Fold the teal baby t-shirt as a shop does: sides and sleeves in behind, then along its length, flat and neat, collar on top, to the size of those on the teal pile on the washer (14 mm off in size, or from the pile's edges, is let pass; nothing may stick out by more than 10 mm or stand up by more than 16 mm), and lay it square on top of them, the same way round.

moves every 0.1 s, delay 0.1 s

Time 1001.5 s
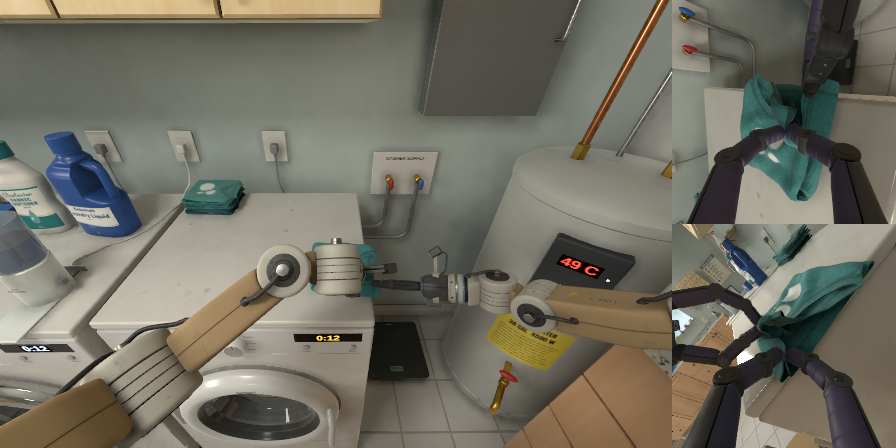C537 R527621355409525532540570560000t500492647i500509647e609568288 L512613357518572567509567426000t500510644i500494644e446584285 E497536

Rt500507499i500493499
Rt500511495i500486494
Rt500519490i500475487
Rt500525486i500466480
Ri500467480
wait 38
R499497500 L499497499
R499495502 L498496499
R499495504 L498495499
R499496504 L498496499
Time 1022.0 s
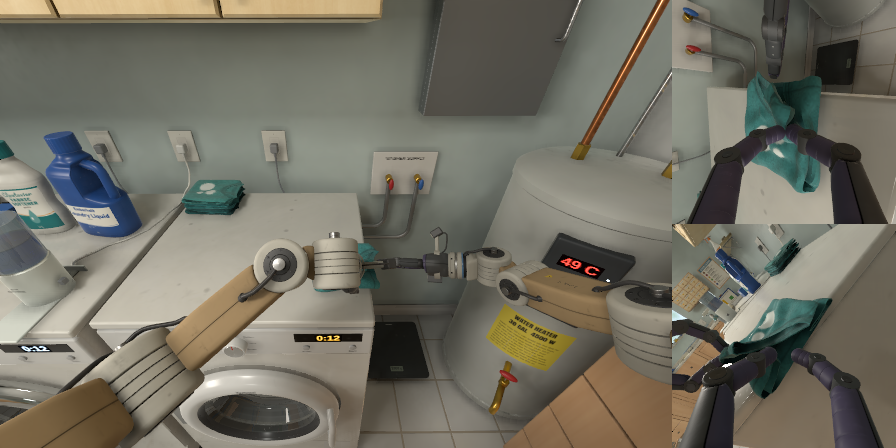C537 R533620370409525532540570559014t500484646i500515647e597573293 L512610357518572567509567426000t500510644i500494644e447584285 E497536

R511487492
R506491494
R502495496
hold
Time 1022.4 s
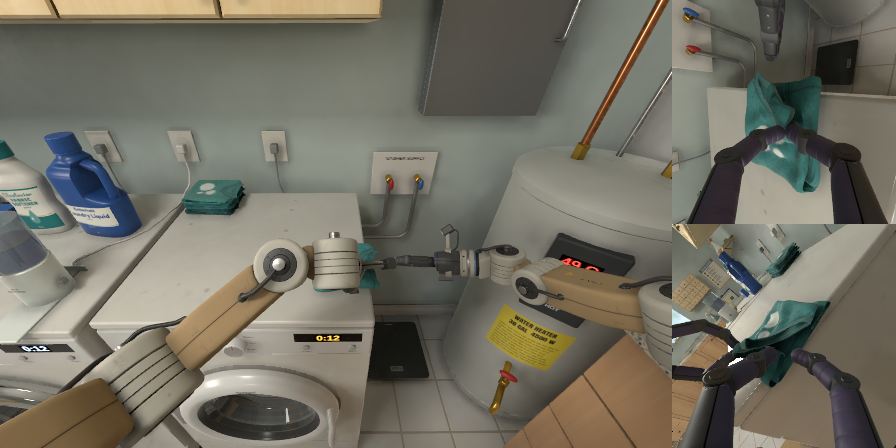C537 R537616368409525532540570560014t500485646i500515647e603569291 L512610357518572567509567426000t500510644i500494644e447584285 E497536

hold
R499500498497504502500
R498502498494509505500
R499503498493511506500
R498502499494511506500
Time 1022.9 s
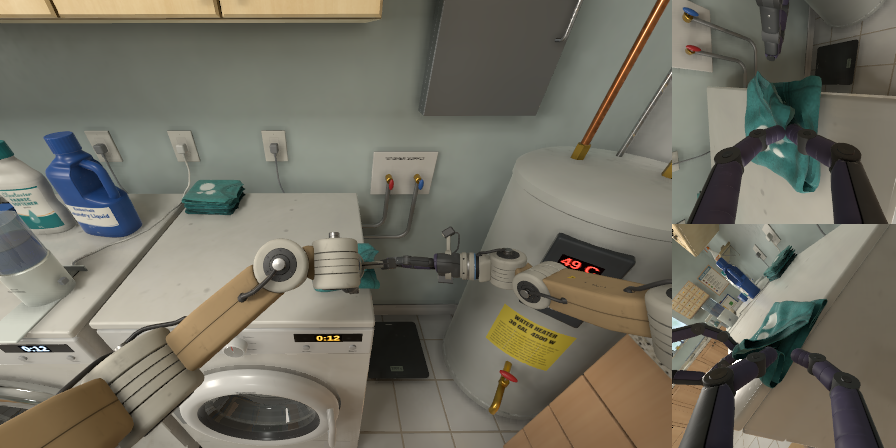C537 R537617368410523538541575552014t500485646i500515647e606570289 L512610357518572567509567426000t500510644i500494644e447584285 E497536

R498503499493511507500
R498503499493511507500
R498502499494510506500
R497503499494511506500
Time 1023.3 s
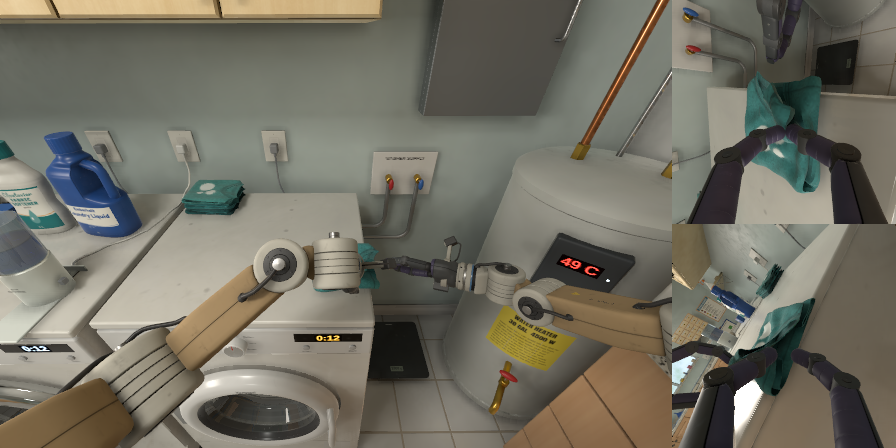C537 R537619369414520548541582540014t500485646i500515647e608573286 L512610357518572567509567426000t500510644i500494644e447584285 E497536

R497503500493511507500
R497503500493511506500
R497503500494511506500
R497503501494511506500
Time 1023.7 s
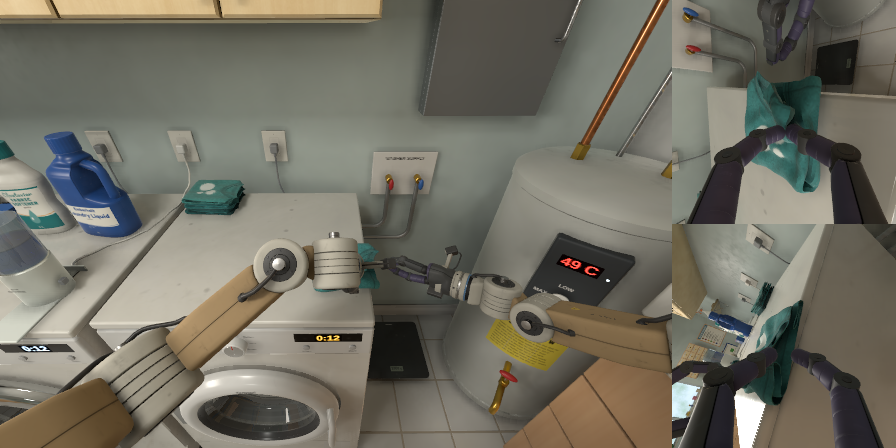C537 R536621370421517558538589525014t500485646i500515647e610576284 L512610357518572567509567426000t500510644i500494644e447584285 E497536

R496502502494510506500
R494503502494509506500e494506501
R493502503494509506500
R492502504494509505500i500499500
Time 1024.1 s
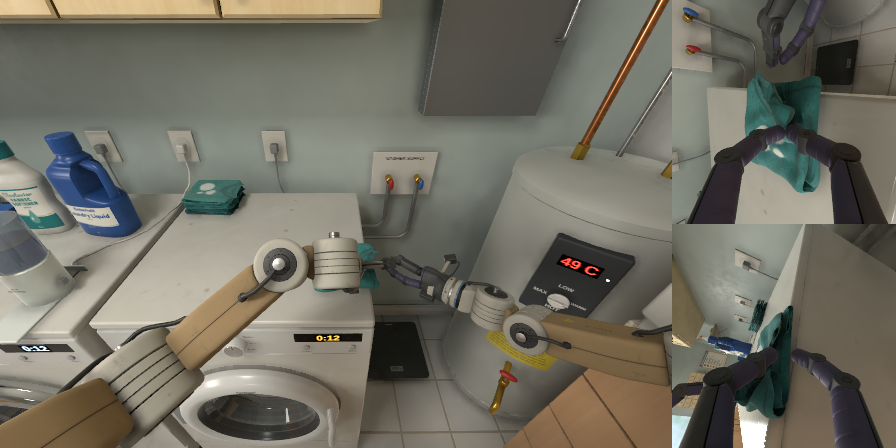C537 R535623371428516568533594512014t500485646i500515647e609579282 L512610357518572567509567426000t500510644i500494644e447584285 E497536

R491502505494510505500
R491503504495509505500
R494501502497506503500
hold
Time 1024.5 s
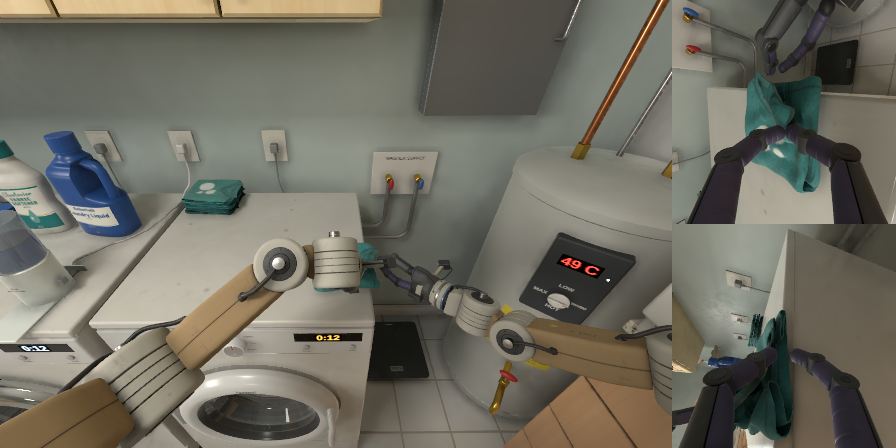C537 R532624374436517575526597500013t500485646i500514647e606582283 L512610357518572567509567426000t500510644i500494644e447583285 E497536

R499498499
hold
R498498499500500501500
R496497500501500504500
R494496501501500507500
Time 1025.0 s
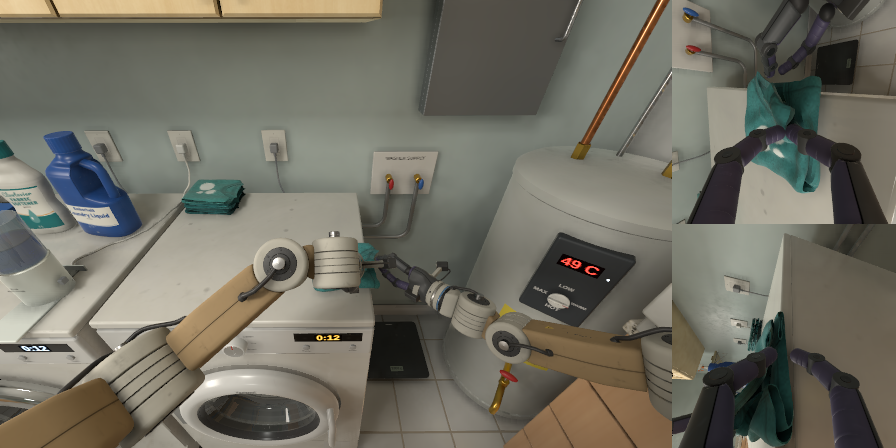C537 R532624374438516577524597499013t500485646i500514647e604583283 L512610357518572567509567426000t500510644i500494644e447583285 E497536

R493497502501500509500
R494497502500500509500
R494499501
R494500500
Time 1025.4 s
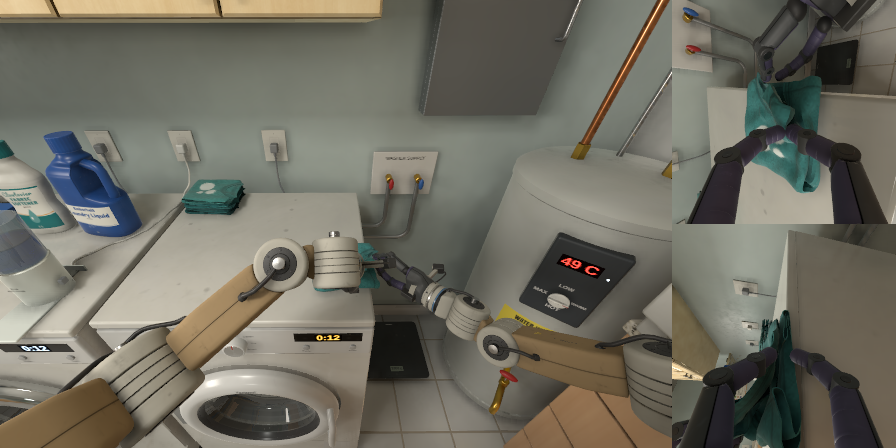C537 R529624375436509577513599500013t500485646i500514647e601586282 L512610357518572567509567426000t500510644i500494644e447583285 E497536

R495501501501500500500
R496501502
R497500504
R498499505
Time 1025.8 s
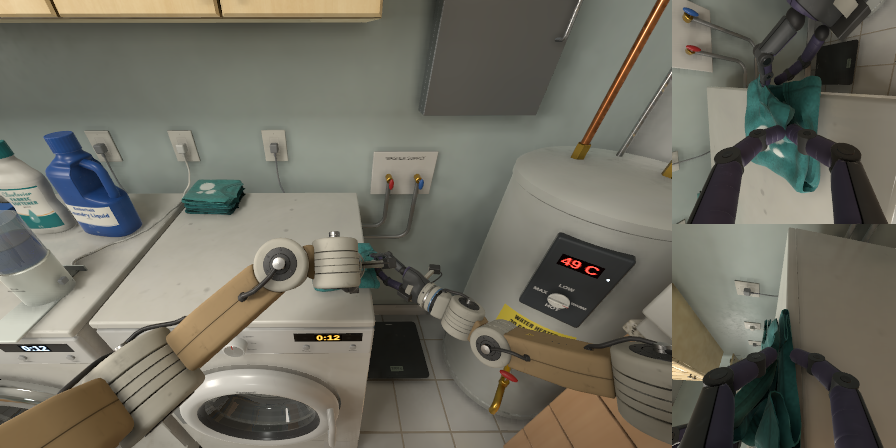C537 R527625377436507577512599500013t500485646i500514647e597588283 L512610357518572567509567426000t500510644i500494644e447583285 E497536

R499499507
R499499508
R499498508
R499498507
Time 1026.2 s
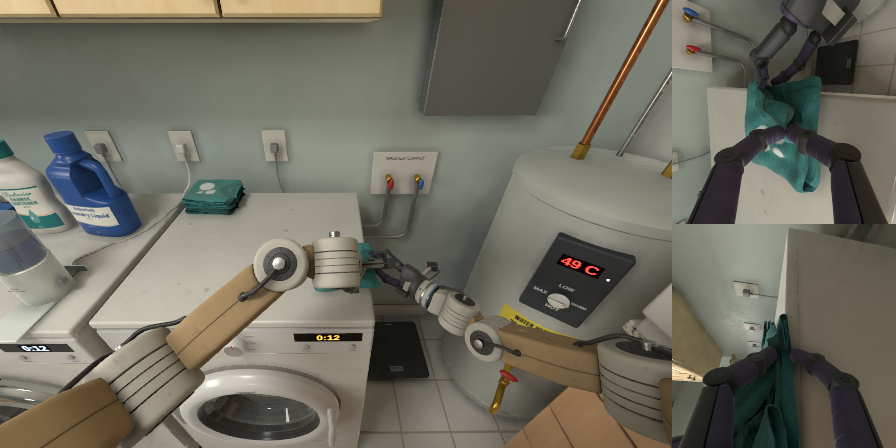C537 R527625380436507577512599500013t500485646i500514647e595588284 L512610357518572567509567426000t500510644i500494644e447583285 E497536

hold
hold
hold
hold
R500497500t500506500i500495500
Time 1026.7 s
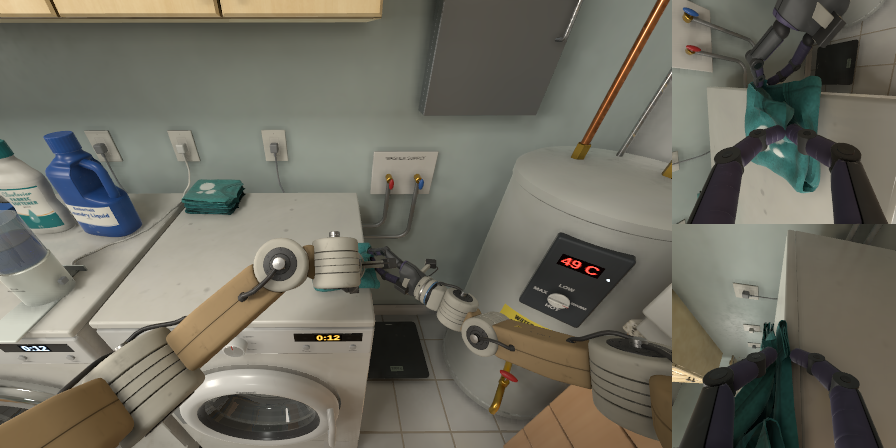C537 R527625382436508577512599500013t500485646i500514647e593588285 L512610357518572567509567426000t500510644i500494644e447583285 E497536

R501496500499500500500
R501496500t500506500i500495500
R501496499t500506500i500494500
Rt500506500i500494500
